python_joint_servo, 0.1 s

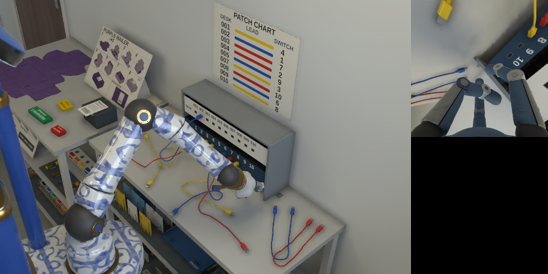R joints -23 41 -45 109 -82 -46 68, 643 -13 103, 59 28 -76, 67 35 65, 30, tips 0 28 102, 18 10 146, -18 10 147. Torso joints 500. Base. Camera -183 -1025 1291, 43 68 -59, 85 -53 0
arm.servo_j([-0.410, 0.724, -0.778, 1.899, -1.435, -0.797, 1.195])
arm.gripper.move(0.030)
arm.move_thumb(0.000, 0.028, 0.102)
arm.move_index(0.018, 0.010, 0.146)
arm.move_middle(-0.018, 0.010, 0.147)
torso.move(0.500)
base.move(0.000, 0.000, 0.000)

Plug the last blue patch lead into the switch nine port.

arm.servo_j([-0.340, 0.776, -0.766, 1.807, -1.488, -0.873, 1.194])
arm.gripper.move(0.031)
arm.move_index(0.018, 0.011, 0.147)
